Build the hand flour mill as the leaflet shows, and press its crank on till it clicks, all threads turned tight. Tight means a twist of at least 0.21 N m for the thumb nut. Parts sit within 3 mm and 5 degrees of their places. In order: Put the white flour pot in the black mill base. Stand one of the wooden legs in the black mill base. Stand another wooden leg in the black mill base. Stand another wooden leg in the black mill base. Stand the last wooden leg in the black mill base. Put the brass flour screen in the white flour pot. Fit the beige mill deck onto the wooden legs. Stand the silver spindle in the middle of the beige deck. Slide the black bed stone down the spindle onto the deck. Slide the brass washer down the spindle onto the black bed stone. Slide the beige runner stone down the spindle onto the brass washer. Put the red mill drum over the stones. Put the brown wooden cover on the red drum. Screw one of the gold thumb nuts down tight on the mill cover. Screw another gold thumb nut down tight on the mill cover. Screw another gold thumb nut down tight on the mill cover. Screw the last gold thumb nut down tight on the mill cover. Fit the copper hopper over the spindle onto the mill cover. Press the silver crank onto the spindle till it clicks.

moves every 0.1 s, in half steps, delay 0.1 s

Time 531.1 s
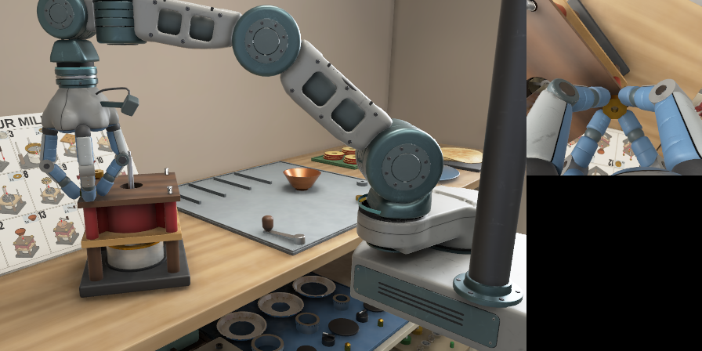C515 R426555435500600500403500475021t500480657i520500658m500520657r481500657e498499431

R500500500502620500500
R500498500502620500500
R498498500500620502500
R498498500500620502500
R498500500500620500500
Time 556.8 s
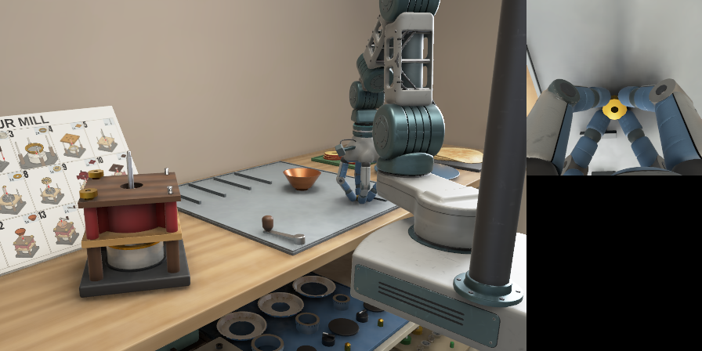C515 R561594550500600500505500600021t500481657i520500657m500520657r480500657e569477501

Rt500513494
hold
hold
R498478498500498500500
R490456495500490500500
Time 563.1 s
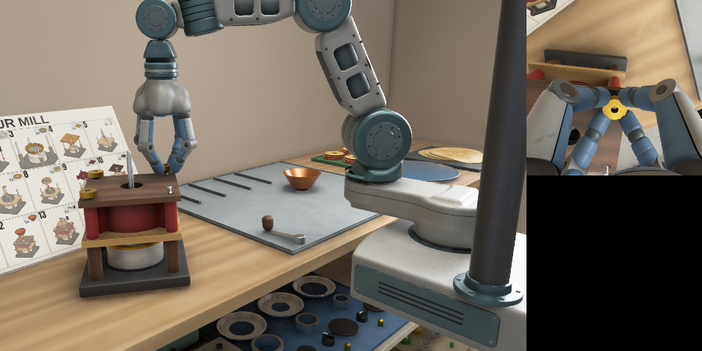C515 R450554473500600500589500455021t500481657i520500657m500520657r480500657e522483477

R500500500500616500500t500512495i481503490r520503490
R500500500500620500500t500511495i481503490r520503490
R500500500500622500500i481504490r519504490
R500500500500622500500i481504490r519504490
R500500500500622500500i481504490r519504490
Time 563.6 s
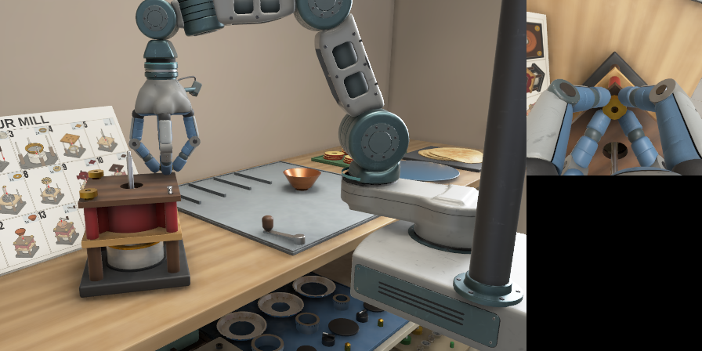C515 R450554473500600500511500401021t500481657i520500657m500520657r480500657e522481475

R500500500500622500500i481504490m501484492r519504490
R498500500500620500500i481504490r519504490
R498500500500620500500i481504490r519504490
R498500500500622500500i481504490r519504490
R498500500498622500500i481504490m501484492r519504490
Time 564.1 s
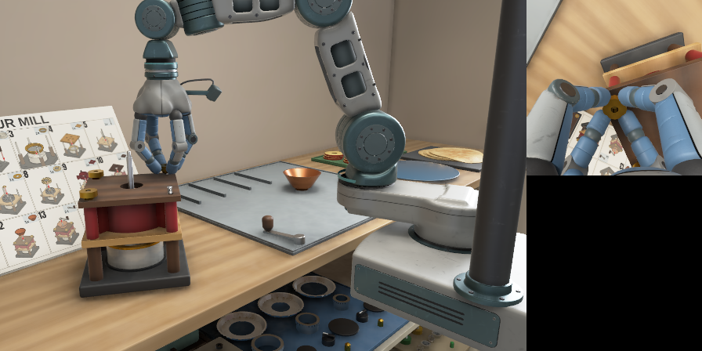C515 R450554473500600500415500447021t500481657i520500657m500520657r480500657e522480472

R498500500500622500500i481504490m501484492r519504490
R498500500500622500500i481504490m501484492r519504490
R498500500500622500500i481504490m501484492r519504490
R498500500500620502500i481504490m501484492r519504490
R498500500500620500500i481504490m501484492r519504490
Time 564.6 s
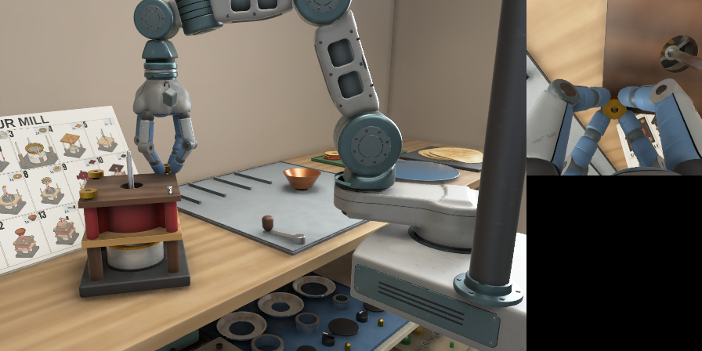C515 R450554473500600500416500554021t500481657i520500657m500520657r480500657e521480468

R498500502500622500500i481504490m501484492r519504490
R498500502500622500500i481504490m501484492r519504490
R498500502500622500500i481504490m501484492r519504490
R498500502500622500500i481504490m501484492r519504490
R498500502502620500500i481504490m501484492r519504490
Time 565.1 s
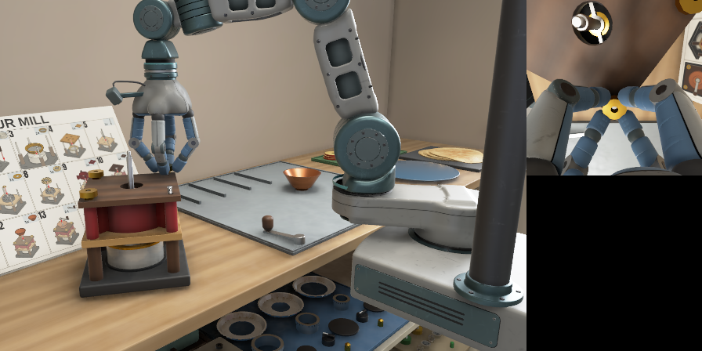C515 R450554473500600500512500599021t500481657i520500657m500520657r480500657e521480463

R500500502502620500500i481504490m501484492r519504490
R500500502500622500500t500509496i485503492m500487494r516503492
R500500502500622500500t500503499i494501498m500495498r506501498
R500500500502610500500t500499500i501500500m500501500r499500500
R500502500502532500500t500497500i503500500m500503500r497500500
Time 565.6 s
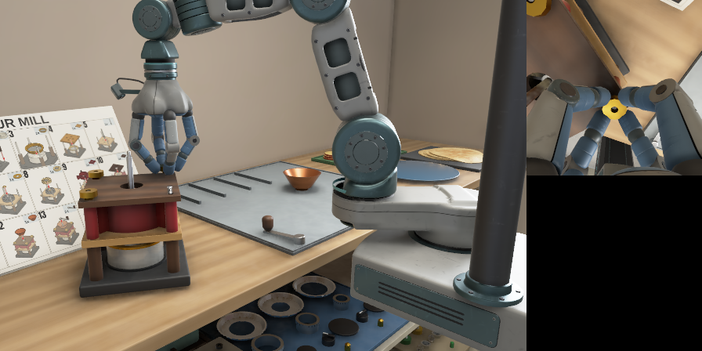C515 R450554473500600499595500532022t500480657i520500657m500521657r480500657e520480459

R500502500500440500500t500495500i505500500m500505500r495500500
R500500502500390500500
R500500502500378500500t500497500m500502500r497500500
R500500500500378500500t500498500m500501500
R500500500500378500500i501500500
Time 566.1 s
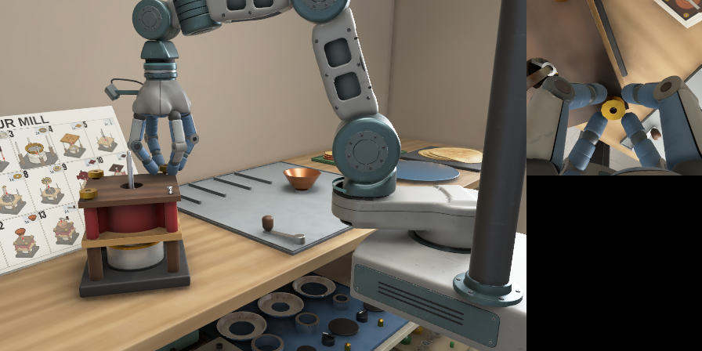C515 R450555473500600500572500569032t500475657i525500657m500526658r475500658e520479460

R500498500500378500500r499500500
R500498500498378500500
R500500500498378500500
R502500500500380500500
R502500500500380500500
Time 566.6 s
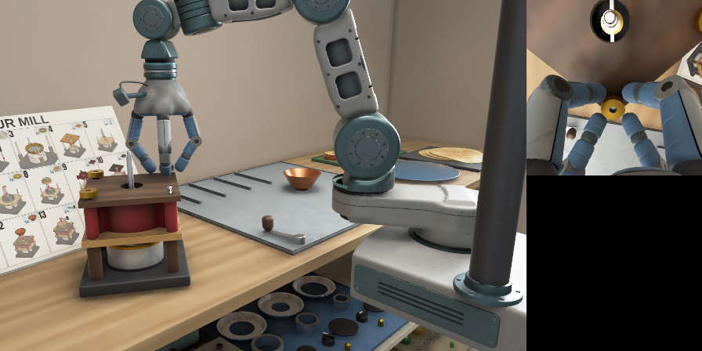C515 R450554473500600500468500595034t500474657i526500658m500526658r474500658e521480465

R500500500500378500500
R500500502500378500500
R500500500500380500500
R500500500500380500500
R500500500500378500500
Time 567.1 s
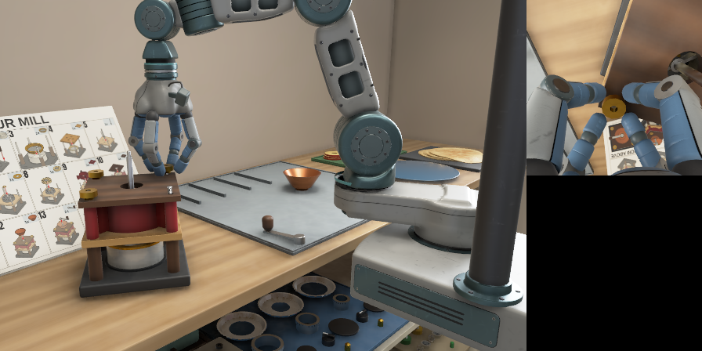C515 R450555473500600500401500513034t500474657i526500658m500526658r474500658e522480469

R500500500500378500500
R500500500500380500500
R500500500500380500500
R500500500500378500500
R500498500500378500500
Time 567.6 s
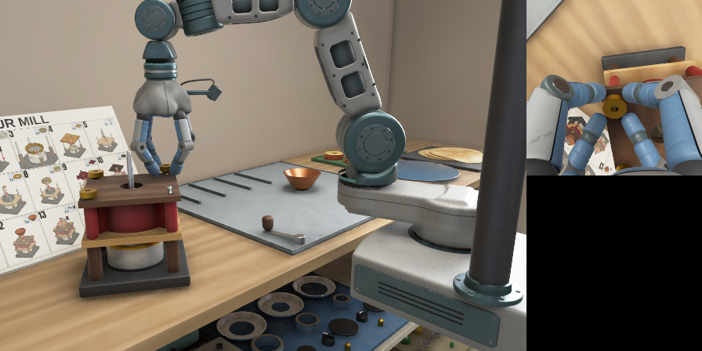C515 R450555473500600500446500416034t500474657i526500658m500526658r474500658e522481473

R500498500500380500500
R500500500500380500500
R500500500500378500500t500505500i495500500m500495500r505500500
R502500500500378500500
R502500500500390500500t500505500i495500500m500495500r505500500
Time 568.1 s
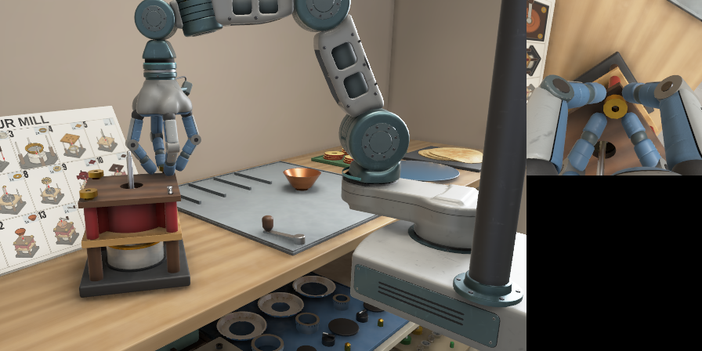C515 R450554473500600500553500415032t500475657i525500658m500525658r474500658e521482476

R500500502500470502500t500505500i495500500m500495500r505500500
R500500500500562502500t500503500i495500500m500494500r505500500
R500500500500610500500t500502499i497500498m500496498r503500498
R500500500500622500500t500506497i490500495m500489495r510500495
R500502500500622500500t500511494i484500491m500483490r516500491
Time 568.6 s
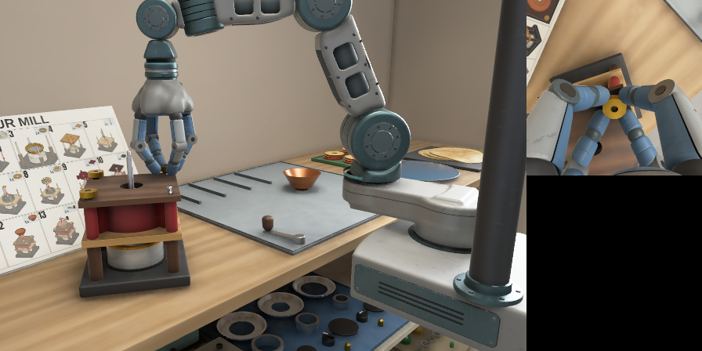C515 R450554473500600500554500416023t500479658i521500658m500521659r479500658e522482476

R500500500500622500500t500512494i481500490m500481489r518500490
R498498500500622500500i482500491m500482490
R498498500500622500500r517500491
R498498500500622500500
R498498500500622500500
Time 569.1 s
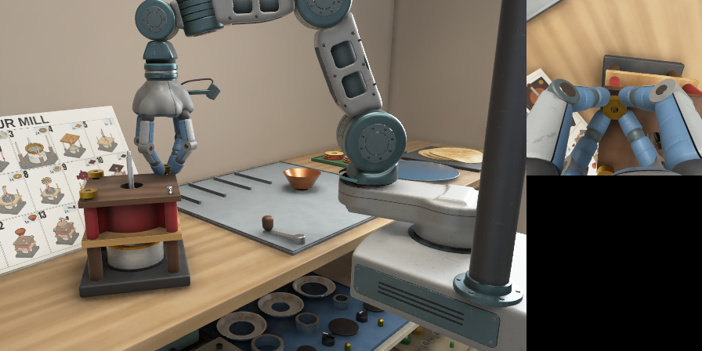C515 R450555473500600500446500416021t500481657i520500657m500520657r480500657e522481473

R498498500500620500500
R498498500500620500500
R498498500500622500500
R498498500500622500500
R498498500500622500500
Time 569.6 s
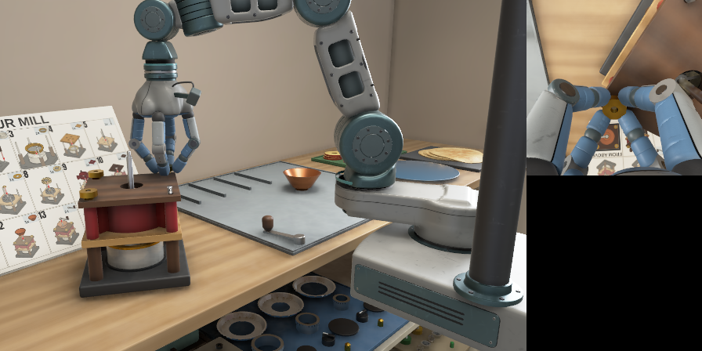C515 R450555473500600500401500512021t500481657i520500657m500520657r480500657e521480469

R498498500500622502500
R498498500502620502500
R498498500502620500500
R498498502500622500500
R500498502500622500500
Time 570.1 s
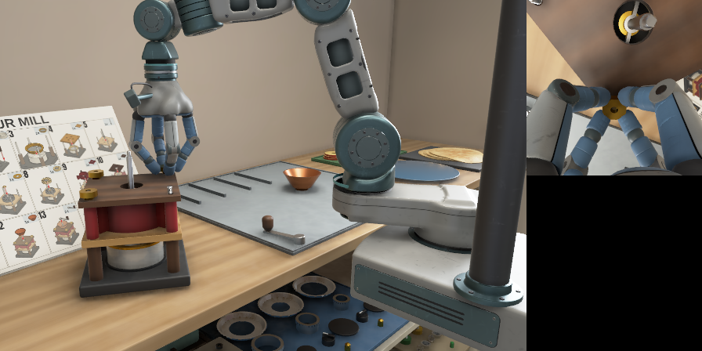C515 R450555473500600500468500595021t500481657i520500657m500520657r480500657e521480465

R500498500500622500500
R500498500500622500500
R500498500500620500500
R500498500502620500500t500509496i486500493m500485493r514500493
R500498500502622500500t500503499i495500498m500494498r505500498
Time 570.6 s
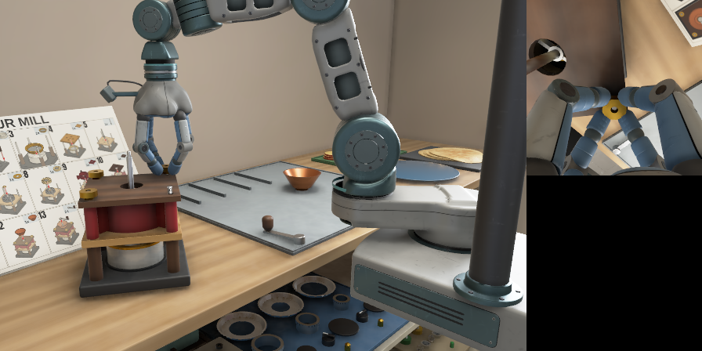C515 R450555473500600499571500570021t500481657i520500657m500520657r480500657e520480460

R500498500500616500500t500499500i501500500m500501500r499500500
R500498500500576500500t500497500i503500500m500503500r497500500
R500500500500530500500t500495500i505500500m500505500r495500500
hold
Rr498500500
